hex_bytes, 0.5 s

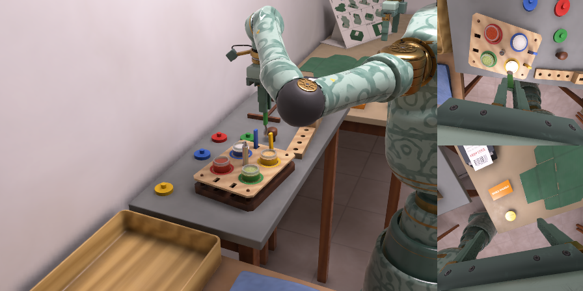R 601 481 1703, 0 100 0, 57 0 82, 110. L 94 487 1111, 0 100 1, 52 -1 85, 13. Base. Camera 705, -3 47 88, 100 5 0

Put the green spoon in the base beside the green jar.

8008008008008008000008F52879807FE7FC888F01800800800
